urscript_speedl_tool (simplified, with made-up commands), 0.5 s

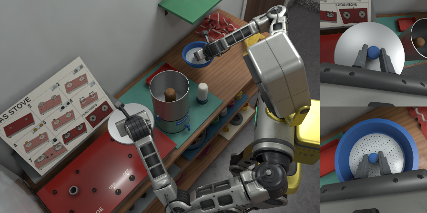R 102 1146 1055, -33 77 54, 85 0 52, 22. L -198 918 540, -29 75 60, 90 0 43, 29. Base. Camera 1276, -8 84 54, 100 9 0

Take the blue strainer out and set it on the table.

right: speedl(in_tool([-0.060, 0.078, 0.165, -0.15, -0.01, 0.18]), a=5)
right: rq_move(255)
left: speedl(in_tool([0.000, 0.000, 0.000, 0.00, 0.00, 0.00]), a=5)
left: rq_move(212)
set_base([0.000, 0.000, 0.000])
